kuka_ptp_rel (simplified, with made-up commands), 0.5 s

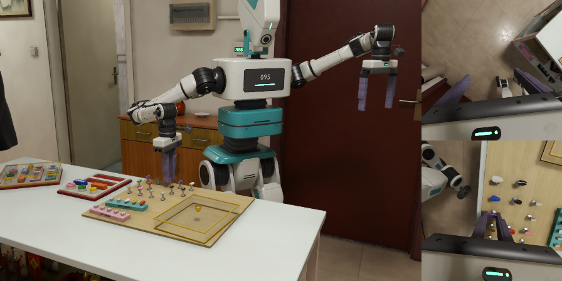R joints -48 47 49 133 65 -103 -30, 205 -458 39, 0 0 -100, 60 -80 0, 25. L joints 124 34 -111 75 -63 97 -143, 521 235 313, 0 0 -100, 0 -100 0, 128. Torso joints 358. Base. Camera 1497 -923 538, -87 43 -25, 44 90 0

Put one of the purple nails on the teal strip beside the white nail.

R: PTP_REL {A1 2.47, A2 4.96, A3 5.40, A4 -6.81, A5 4.91, A6 -3.14, A7 26.72}
R: GRIP(22.0)
L: PTP_REL {A1 -0.14, A2 0.10, A3 -0.06, A4 0.23, A5 -0.09, A6 -0.23, A7 0.08}
SET_torso({t1 1.9})
